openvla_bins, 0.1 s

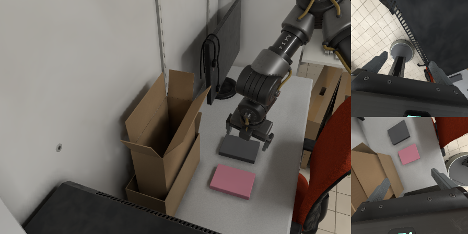R 223 67 974, 8 48 87, 85 42 -31, 110. L 185 367 408, 5 76 65, -38 -59 71, 110. Camera 1832, -5 -76 -65

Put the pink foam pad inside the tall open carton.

137 128 145 133 121 118 255 128 128 128 128 128 128 255
